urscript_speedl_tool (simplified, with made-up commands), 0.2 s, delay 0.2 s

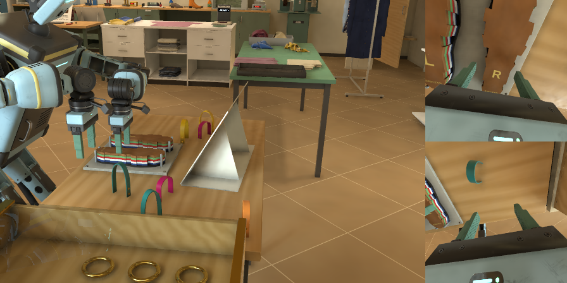R -363 472 1169, 0 100 0, -12 0 -99, 76. L -311 564 1434, -1 100 0, -11 0 -99, 84. Base. Camera 636, 1 35 93, 100 -2 0

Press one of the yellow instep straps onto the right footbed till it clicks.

right: speedl(in_tool([0.000, 0.000, 0.000, 0.00, 0.00, 0.00]), a=5)
right: rq_move(79)
left: speedl(in_tool([0.184, -0.218, -0.049, -0.01, 0.02, -0.85]), a=5)
left: rq_move(61)
set_base([0.000, 0.000, 0.00])
